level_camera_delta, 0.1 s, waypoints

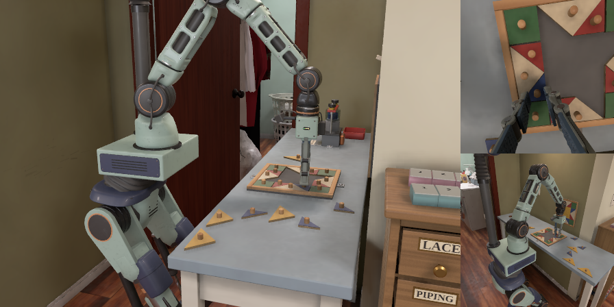R 216 416 1254, 0 100 0, 19 0 98, 28. Base. Camera 461, 0 27 96, 100 0 0

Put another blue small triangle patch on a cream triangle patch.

R498485489500500499500 B500500500
